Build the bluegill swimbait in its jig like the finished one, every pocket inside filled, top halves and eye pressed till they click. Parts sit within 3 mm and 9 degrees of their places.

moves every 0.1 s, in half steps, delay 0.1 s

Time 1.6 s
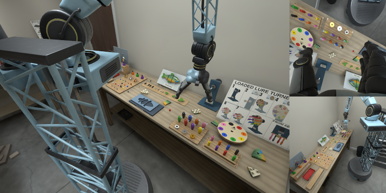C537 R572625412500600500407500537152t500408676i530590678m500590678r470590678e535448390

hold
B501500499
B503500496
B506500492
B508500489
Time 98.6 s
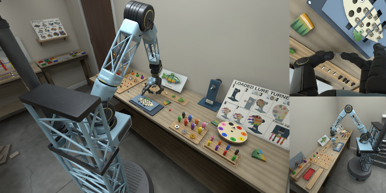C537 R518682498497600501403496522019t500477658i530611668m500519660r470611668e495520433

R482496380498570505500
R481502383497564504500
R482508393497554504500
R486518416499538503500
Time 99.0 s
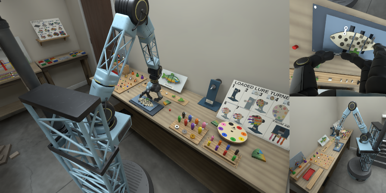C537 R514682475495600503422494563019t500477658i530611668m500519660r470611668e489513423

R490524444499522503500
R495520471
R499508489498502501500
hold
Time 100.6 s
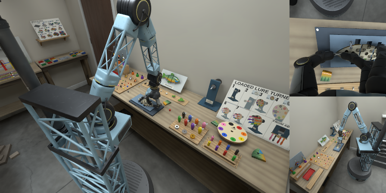C537 R513688468494600503429493570019t500477658i530618662m500519660r470618662e493515423

Ri500501499r500502499
R500500500
Ri500502498
Ri500504496m500499500
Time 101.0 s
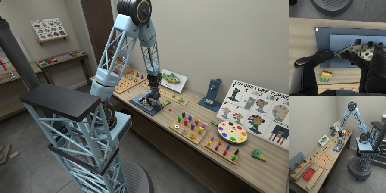C537 R513689468494600503429493570019t500477658i530616664m500519660r470620661e493515423

Rt500501500i500503497m500499500
Rt500499500i500502499m500501500
hold
Rt500498500m500502500
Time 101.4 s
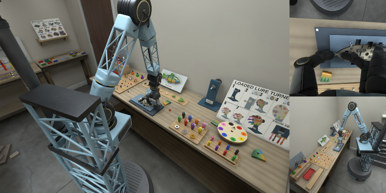C537 R513689468494600503429493570019t500477658i530617664m500520660r470620661e493515423

Rt500497500i500504496m500504500r500502498
Ri500505496r500504497
Ri500505495r500504496
R501496502i500504497r500504496
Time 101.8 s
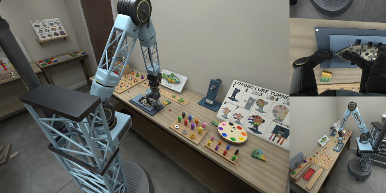C537 R513689468494600503429493570026t500474658i530623658m500523660r470622660e493515423

R502480517
R502466537i500504496
R502464574i500503497
R503476605503500501500i500503497
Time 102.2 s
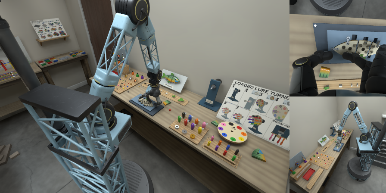C537 R513683475494600504429493570026t500474658i530622660m500523660r470624657e490513424

R507488629i500504496
R508494635e499532569
R507498638
R505502637
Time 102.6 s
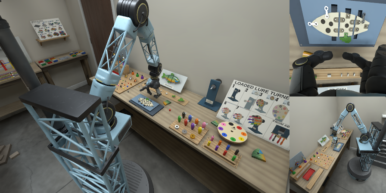C537 R515681502493600504429492570026t500474658i530622660m500523660r470624657e490520437

R506504636502500499500
R508508635
R506510636504498498500
R508512630
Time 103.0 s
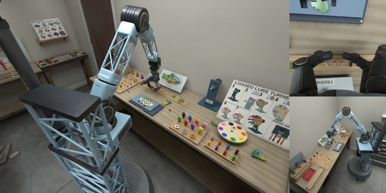C537 R516683529493600504429492570026t500474658i530622660m500523660r470624657e492530452

R507512615
R506512593
R502506554
R502502520
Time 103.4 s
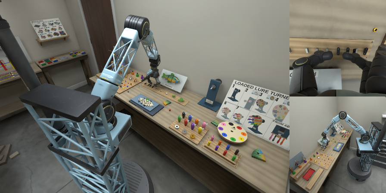C537 R517685549494600504429492570026t500474658i530622660m500523660r470624657e492540463

R500498500
hold
hold
R499508498t500504500i500503497m500496500
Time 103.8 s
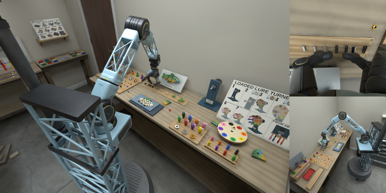C537 R517685549494600505429492569026t500474658i530622660m500523660r470624657e492540462

R498518496t500505500m500495500
R500526496t500505500m500495500
R500526496503500501500t500504500m500496500
R499522498t500499500m500499500
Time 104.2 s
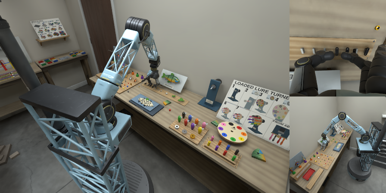C537 R517689548494600506429492569016t500479658i530621660m500518660r470624657e493542463

R500516500t500503498i500502498m500492496r500497503
R500508500t500500499i500504496m500499500r500501500
Rt500501499i500504496m500497499
Rt500501501i500503497m500503502
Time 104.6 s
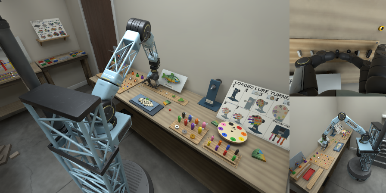C537 R517691548494600507429491569012t500480657i530620661m500515659r470625657e494543464

R500500500
Ri500503497
Rt500503500i500506495m500496500
Rt500506500m500495500
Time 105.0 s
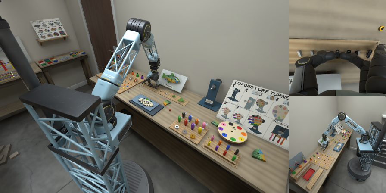C537 R517691548494600507429491569011t500481658i530619662m500516660r470623658e494543464

Rm500495500
Rt500504500m500495500
Rt500501500m500498500
Rt500500499i500499501m500497498r500499500
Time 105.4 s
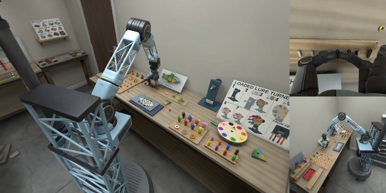C537 R517691548494600507429491569003t500485658i530624657m500512661r470623658e494543464

Ri500496503r500497502
Rt500502499i500495504m500496498r500496503
Ri500495504r500499501
Ri500493505r500501499
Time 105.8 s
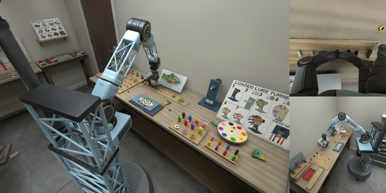C537 R517691548494600507429491569003t500485658i530619661m500511660r470615665e494543464

Ri500493505
R499500498500502500500i500494504
R494490485500512500500i500496503r500498502
R484482468500526500500r500496503
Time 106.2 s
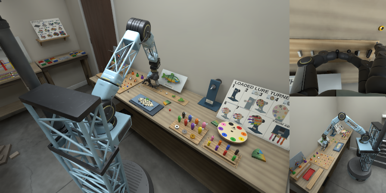C537 R516691547494600507431491572003t500485658i530612667m500511660r470617664e494542463

R474480444500552500500
R467486427498576501500r500499500
R463490420498584501500r500499500
R465492424499574498500r500498501
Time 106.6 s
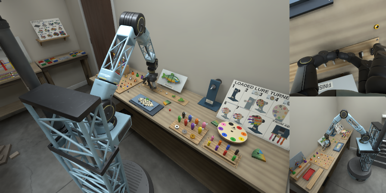C537 R510688534497600509470490595003t500485658i530611668m500511661r470613666e483531459

R476496449499546498500
R491498480
R501500497498502501500
hold
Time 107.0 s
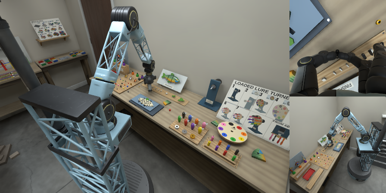C537 R508687528500600509490491599003t500485658i530611668m500511661r470611667e477527457

hold
hold
R489488476500512500500
R476476449500526500500
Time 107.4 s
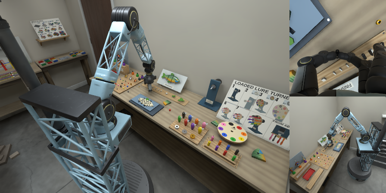C537 R507687526499600509493491599003t500485658i530611668m500511661r470611667e476526456

R464472422500544500500
R459480409498558501500
R453490403498570501500
R452492401497572499500
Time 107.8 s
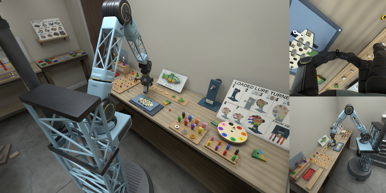C537 R499683509502600509530491595003t500485658i530611668m500511661r470611667e465517448

R456498403497566499500
R461506412498558501500
R468516431498542501500
R478522453498526501500
